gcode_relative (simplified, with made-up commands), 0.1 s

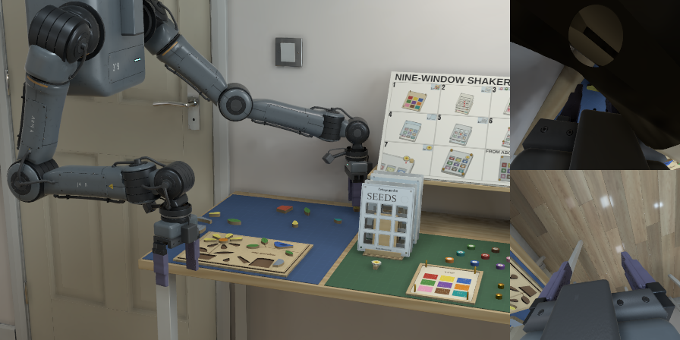R 300 -280 64, 0 0 -100, -34 -94 0, 94. L 607 431 34, 0 0 -100, 31 -95 0, 45. Base. Camera 835 -1777 720, -23 94 -26, 97 23 0

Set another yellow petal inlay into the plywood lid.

T2 G91 G1 X-0.2 Y-0.1 Z-4.1
